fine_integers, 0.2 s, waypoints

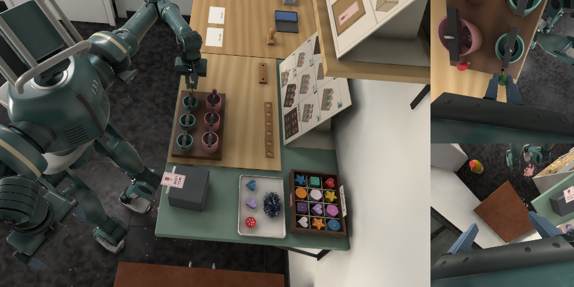R 356 -322 317, 0 0 -100, 0 100 0, 110. L 259 372 84, 0 0 -100, -90 -43 0, 17. Base. Camera 719 -362 1031, -23 49 -84, 88 48 4
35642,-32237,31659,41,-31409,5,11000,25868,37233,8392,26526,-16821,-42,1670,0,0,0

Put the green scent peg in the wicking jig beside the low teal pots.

35640,-32238,31657,41,-31409,4,11000,25906,37234,7907,26523,-16825,-51,1073,-12,18,1
